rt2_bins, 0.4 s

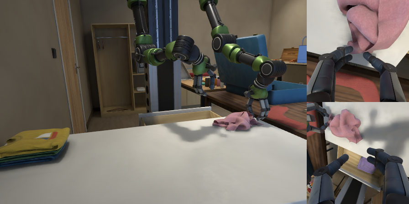R 479 -16 984, -9 33 -94, 24 -91 -34, 44, tips 0 -31 145, 12 30 147, -12 30 146. L 532 226 840, 5 -1 -100, -100 -5 -5, 24, tips 0 21 146, 12 -20 147, -12 -20 147. Base. Camera 1226 -517 1149, -92 30 -24, 32 95 -4

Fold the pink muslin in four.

0 128 128 128 128 128 128 167 128 128 128 128 128 128 128 128 128 128 127 115 132 139 128 208 128 128 128 128 128 128 128 128 128 128 128 128
